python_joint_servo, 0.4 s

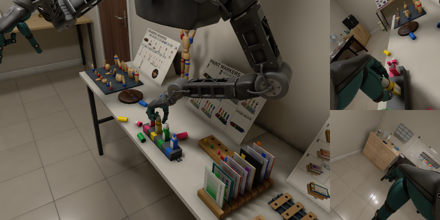R joints 45 36 -42 123 33 -101 52, 511 -141 1302, 0 0 -100, 100 0 0, 96, tips 15 -12 123, 23 106 124, 6 106 125, -10 40 66. L joints -22 34 -67 113 -9 -38 2, 60 -13 916, 0 1 -100, -32 95 1, 34, tips 15 -22 124, 23 -71 126, 6 -72 125, -10 -40 66. Torso joints 631. Base. Camera 683 706 1585, -57 -62 -54, -74 67 1
right.servo_j([0.788, 0.633, -0.739, 2.145, 0.569, -1.762, 0.914])
right.gripper.move(0.096)
right.move_thumb(0.015, -0.012, 0.123)
right.move_index(0.023, 0.106, 0.124)
right.move_middle(0.006, 0.106, 0.125)
right.move_ring(-0.010, 0.040, 0.066)
left.servo_j([-0.376, 0.593, -1.162, 1.977, -0.155, -0.661, 0.035])
left.gripper.move(0.034)
left.move_thumb(0.015, -0.022, 0.124)
left.move_index(0.023, -0.071, 0.126)
left.move_middle(0.006, -0.072, 0.125)
left.move_ring(-0.010, -0.040, 0.066)
torso.move(0.631)
base.move(0.000, 0.000, 0.000)

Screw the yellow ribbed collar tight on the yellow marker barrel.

right.servo_j([0.789, 0.632, -0.740, 2.144, 0.568, -1.763, 0.913])
right.move_middle(0.005, 0.106, 0.125)
left.servo_j([-0.860, 0.260, -0.823, 1.886, -1.023, -0.621, 0.828])
